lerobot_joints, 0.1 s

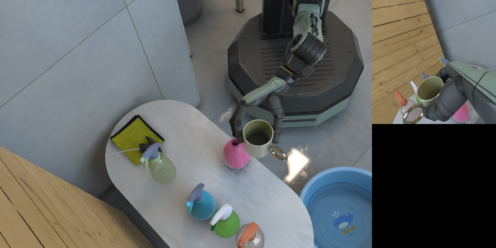R joints 11 0 122 -34 -68 100, 610 -204 672, 82 -7 -57, -8 -100 0, 70, tips 18 13 148, 27 101 150, 5 102 150, -16 98 145. Torso joints 328. Camera 1041 -249 1607, -45 -14 -88, -2 99 -15
{"j1.pos": 10.9, "j2.pos": -0.1, "j3.pos": 122.5, "j4.pos": -34.5, "j5.pos": -68.4, "j6.pos": 99.8, "grip.pos": 60, "thumb_x.pos": 18.0, "thumb_y.pos": 12.7, "thumb_z.pos": 148.4, "index_x.pos": 26.8, "index_y.pos": 101.0, "index_z.pos": 149.8, "middle_x.pos": 5.0, "middle_y.pos": 101.7, "middle_z.pos": 150.3, "ring_x.pos": -16.1, "ring_y.pos": 97.7, "ring_z.pos": 145.3, "t1.pos": 327.6}

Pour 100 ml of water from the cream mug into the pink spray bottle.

{"j1.pos": 3.9, "j2.pos": 5.3, "j3.pos": 113.3, "j4.pos": -46.7, "j5.pos": -74.3, "j6.pos": 112.9, "grip.pos": 48, "thumb_x.pos": 20.4, "thumb_y.pos": 52.4, "thumb_z.pos": 139.8, "index_x.pos": 26.4, "index_y.pos": 78.3, "index_z.pos": 146.9, "middle_x.pos": 5.4, "middle_y.pos": 89.7, "middle_z.pos": 148.8, "ring_x.pos": -15.8, "ring_y.pos": 92.7, "ring_z.pos": 144.6, "t1.pos": 327.7}
